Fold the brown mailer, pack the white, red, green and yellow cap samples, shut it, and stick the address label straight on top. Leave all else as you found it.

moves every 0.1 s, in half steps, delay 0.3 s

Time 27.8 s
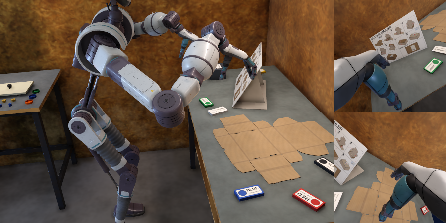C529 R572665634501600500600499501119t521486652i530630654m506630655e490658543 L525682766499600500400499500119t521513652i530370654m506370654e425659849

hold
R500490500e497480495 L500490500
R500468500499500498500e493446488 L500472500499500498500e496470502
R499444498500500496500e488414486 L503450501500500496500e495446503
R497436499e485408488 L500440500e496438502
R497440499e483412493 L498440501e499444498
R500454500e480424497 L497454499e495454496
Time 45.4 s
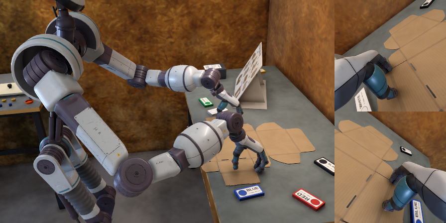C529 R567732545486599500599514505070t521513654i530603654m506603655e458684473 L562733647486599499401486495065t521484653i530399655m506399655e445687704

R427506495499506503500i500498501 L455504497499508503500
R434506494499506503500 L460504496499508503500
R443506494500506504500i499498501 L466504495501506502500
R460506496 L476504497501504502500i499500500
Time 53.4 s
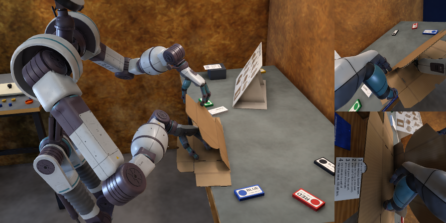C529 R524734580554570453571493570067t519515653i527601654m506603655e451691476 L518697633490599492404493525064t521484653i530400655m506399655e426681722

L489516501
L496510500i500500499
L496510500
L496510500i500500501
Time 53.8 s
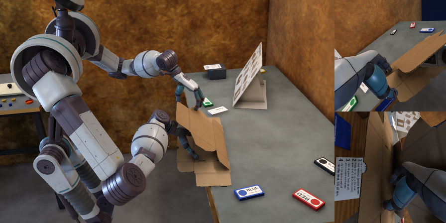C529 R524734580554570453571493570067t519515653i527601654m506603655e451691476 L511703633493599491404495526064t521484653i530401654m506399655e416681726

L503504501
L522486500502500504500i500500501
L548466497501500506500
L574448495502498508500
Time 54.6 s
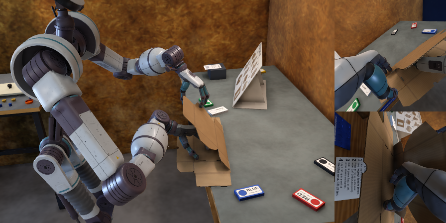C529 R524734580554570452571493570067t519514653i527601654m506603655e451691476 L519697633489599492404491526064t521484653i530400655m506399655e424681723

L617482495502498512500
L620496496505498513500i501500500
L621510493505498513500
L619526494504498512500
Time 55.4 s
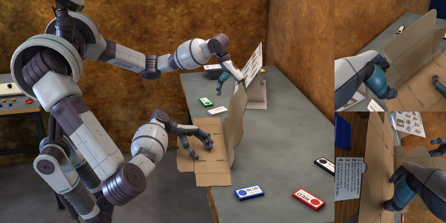C529 R524734580554570453571493571067t519514653i527601654m506603655e451691476 L563690630469595496407471524065t521484653i530399655m506399655e465672699

L513568593465486489500
L511570589462486488500
L511570573462486488500
L513570545462486488500
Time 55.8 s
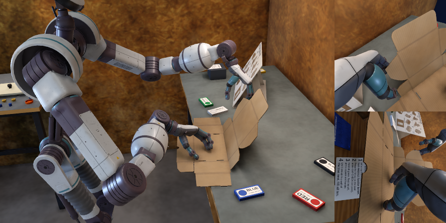C529 R524734580554570453571493570067t519514653i527601654m506603655e451691476 L573700641470593480406475523065t521484653i530399655m506399655e465674697

L515568519465484489500
L516570501466482491500
L516568492466482491500
L515566490466484491500
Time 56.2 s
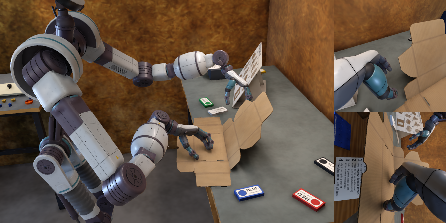C529 R524734580554570453571493570067t519514653i527601654m506603655e451691476 L575713651480586454403487520065t521484653i530399655m506399655e452683701

L513560491470484491500
L512548493476488492500
L509534495484490495500
L505518497
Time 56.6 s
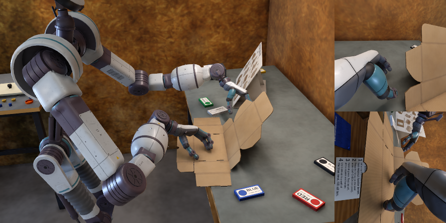C529 R524734580554570453571493570067t519514653i527601654m506603655e451692476 L579724649490574433401497510065t521484653i530399655m506399655e446693695

hold
L502502499500500500500
hold
L502504499
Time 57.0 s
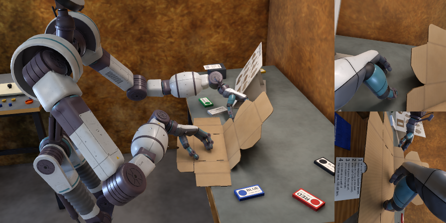C529 R524734580554570453571493570067t519514653i527601654m506603655e451692476 L580730648496567426400500505065t521484653i530399655m506399655e443698690

L501504481
L500504457
L492500441
L479494443e475516500
L460488462
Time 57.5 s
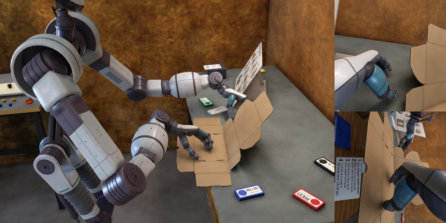C529 R524734580554570452571493570067t519514653i527601654m506603655e451691476 L580730646496567426400500505065t521484653i530399655m506399655e443698690

L444484484499500503500
L438488494497500508500t501501500
L437496492496500518500
L445506482488498524500
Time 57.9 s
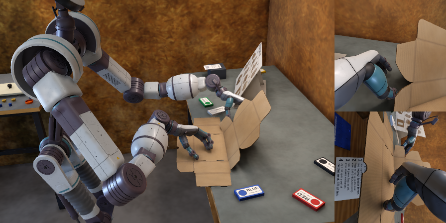C529 R524734580554570453571493570067t519514653i527601654m506603655e451692476 L574728636496567426400500505064t521484653i530399655m506399655e439701689

L451512467481498528500t501502500
L461514455472498524500
L472512447470496516500t501501500i500501500m500501500
L483510446467496502500t501496500i500504500m500504500
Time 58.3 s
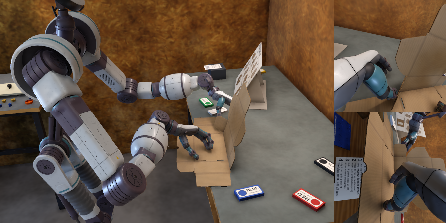C529 R524734580554570453571493570067t519514653i527601654m506603655e451692476 L561727634490563423401488504064t521483653i530399655m506399655e430703694

L491506448467496488500t500492500i500508500m500508500
L495504455471496479500t500489500i500510500m500510500
L497502463477496478500t500489500i500511500m500511500
L496502471483496482500t500490500i500511500m500511500
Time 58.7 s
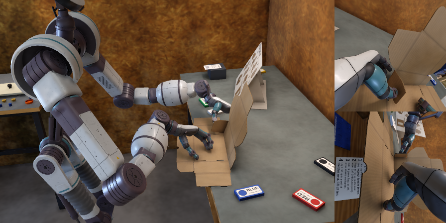C529 R524734580554570453571493570067t519514653i527601654m506603655e451692476 L555727623487545412402482505061t521482653i530401655m506402655e424708688

L494500476489498483500t501504500i500500499m500511500
L496500484494500489500t501501500i500503499m500504500
L498502492497500495500t501489497i500509497m500501498
Lt502472493i500519496m500503497
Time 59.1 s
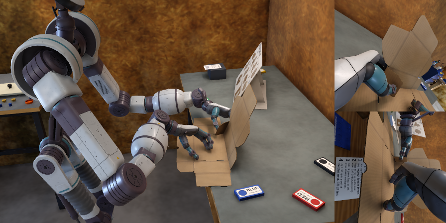C529 R524734580554570453571493570067t519514653i527601654m506603655e451692476 L554727616495532406400496504037t521471653i530413655m506415655e419715678

Lt503467490i500522494m500507496
L503502501t502478493m500506498
Lt501487496i499516495m500508498
Li499515495
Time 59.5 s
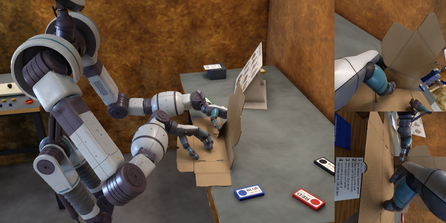C529 R524734580554570453571493570067t519514653i527601654m506603655e451692476 L554726615496531405400500504017t522458650i530421653m506420652e417717675

L500502504t500493498i500510497m500503500
L491502514t500498499i500501499m500498500
L485500524502500499500t500500499i501498500m500497500
L486498537507500501500t500500499m500497500
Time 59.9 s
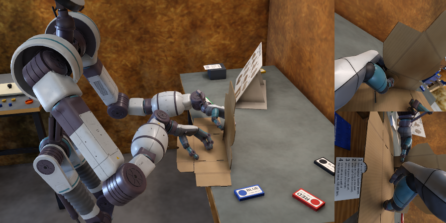C529 R524734580554570453571493570067t519515653i527601654m506603655e451692476 L554726615496531405400500504003t523450648i529427652m506427651e417717675

L489494544513502500500t500501500i500499500m500498500
L496492548518502500500t500501499i500500499m500499499
L501488549522500500500t500504500i500497499m500498499
L504484554529500498500t500514503i500490501m500491501
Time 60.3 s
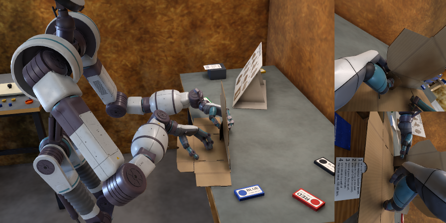C529 R524734580554570453571493571067t519515653i527602654m506603655e451692476 L551726619496534406400500504009t522451648i531423652m506422652e414716678

L505478556533500498500t499521505i499483502m500486503
L504476550536504499500t499524504i499482502m500484502
R502510495i502501500e507494501 L496474536538508500500t499521503i500485501m500486502
R502486495t503498500i502502500m500501500e513488500 L484468513536516499500t500518502i500488501m500487501
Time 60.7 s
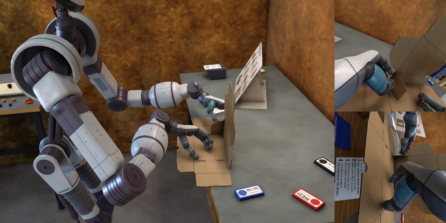C529 R524734580554570453571493571067t519514653i527601654m506603655e451692476 L551724630496549413400501505023t522459649i530416653m506416652e414712688

R504464491501502506500t502501500i503499500m500498500e516482496 L470466491534522500500t500515501i500489501m500488501
R509452486510506511500t501505500i502497500 L463464481534524500500t500514500i500489500m500488500
R510456477519510515500t501511500i501493500m500497500 L462462479533524498500t500513500i500489500m500488500
R512468471526512520500t500501500i500499500m500499500 L459466479531524499500t500512500i500489500m500488500
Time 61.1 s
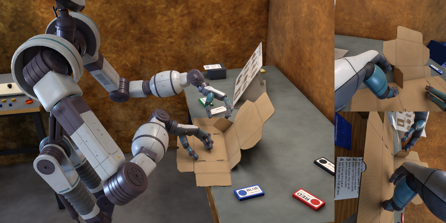C529 R524732580553570452571495570069t521513653i528603654m506603654e452691475 L549719636491569428401499512068t521485654i530396655m506398655e417704700

R514478466532514522500t500497500 L461468478532524501500t500512500i500489500m500489500
R517480464533514523500 L461468478532524501500t500511500i500491500m500489500
R516480462533514523500 L461468478532524501500t500510498i500493499m500489499
R517480464534514522500e482474453 L459468479532524501500i500494499m500492500
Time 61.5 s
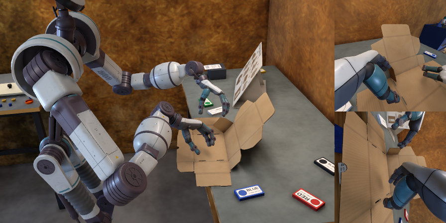C529 R526724575542581460576493565060t522520653i530598654m506601655e452687471 L540712633482584448404496527099t521501654i530382655m506383655e422697708

R515482465534514522500 L459468479532524501500
R516482462534514522500 L459468479532524501500t500502500
R514482463534514522500 L461470478532524501500
R516484462534514521500 L461470478530524502500
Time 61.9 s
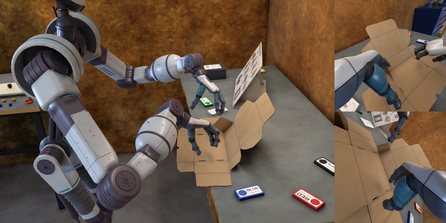C529 R528721569526594477583491555064t522516653i529600654m506601655e449683462 L532706630476593472409489540119t521512652i530373655m506370654e428690712

R516484462534514521500 L465472480528520501500
R516484462534512521500 L472480485522516502500
R514484463533514523500 L483492484517512502500
R514484463533514523500 L498516470515510508500
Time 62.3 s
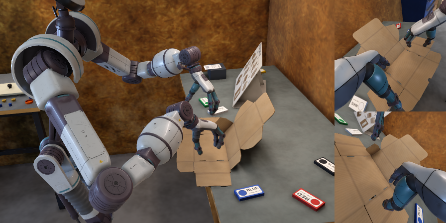C529 R531717563510599498589492545064t522516653i529600654m506601655e444679454 L524700627474596497416479551119t521514652i530371654m506370655e437684714

R519486463534514521500 L509540452518510513500
R529494457534516518500e475480470 L516562433522512520500
R544502454536518517500 L518570427526512523500
R561510452534520514500 L517568430524512519500
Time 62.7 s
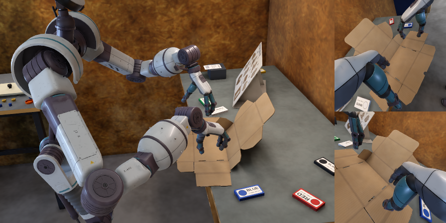C529 R533713556496598520593496535064t522516653i529600654m506601655e439675447 L521700623472595511421471554119t521514652i530370654m506370655e443681711

R573520450534524509500 L512558446519510515500
R583524452532526506500 L506544468511506508500
R587528452531528504500 L501534486505502502500
R590530452531528504500 L500530496
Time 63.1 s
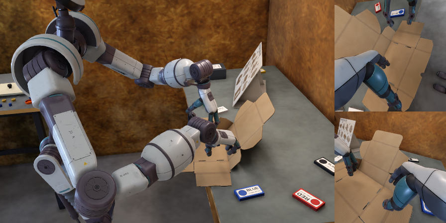C529 R542713548490589544597500523065t522516653i529600654m506601655e435672443 L524713611460587529431451554119t521514652i530370654m506370655e457684695

R589538455530526502500 L501528497500500500500
R586552470528522501500 L502528499
R577564487523518501500 L500530500
R553562506513510500500 L500530500
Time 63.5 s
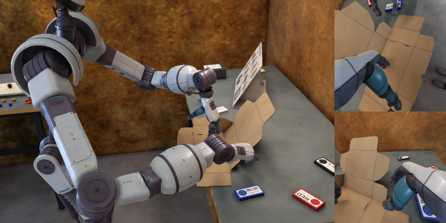C529 R560718539497577564600500505065t522516653i529600654m506601655e435676446 L524719608459585533433447553119t521514652i530370654m506370655e460685689

R531546511506504499500 L498528501
R510524511 L498526501
R502510504 L496528502
Lm500497500
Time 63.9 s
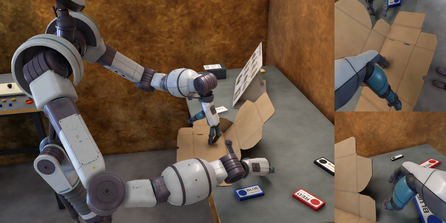C529 R574728537502567574600501496065t522516653i529600654m506601655e439684455 L525725608458585533434447553119t521514652i530370654m506370655e459687689

L495524503m500495500
Li500498499m501494500
Li500497499m501493500
Li500496499m501491499
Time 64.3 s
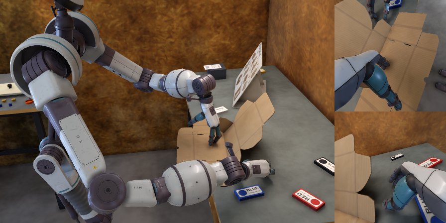C529 R574730537503567575600501496065t522516653i529600654m506601655e440685458 L525726607461587531432450554119t521514652i530372654m505374655e457688689

Lm501490499
L496520505507502510500i500495498m501489499
R507498501 Lm501489499
Li500494497m501488499
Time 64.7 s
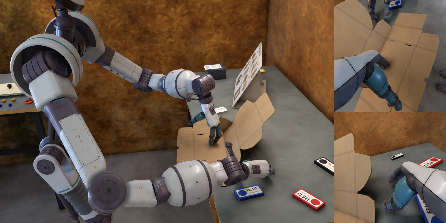C529 R574730538503567574600501496065t522516653i529600654m506601655e440686458 L525727607462587530431452554119t521514652i530373654m505374655e457688690

Lm501487499
R504500500 Lm501486499
Li501493497m501485499
Li501492497m501484499
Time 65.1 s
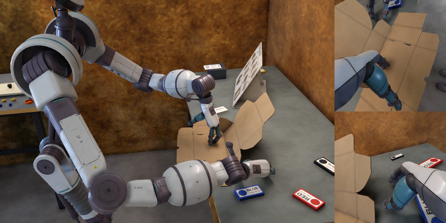C529 R575730538503567574600501496065t522516653i529600654m506601655e440686458 L525727607462587531432451554119t521514652i530373654m506374654e457688690

R503500519 Lm501484499
R503500544 Li500492497m501483499
R496498561e509506513 Lm501482499
R486494559
R467488540 L496522502m500481498
R449482523 Li500498499m500480497
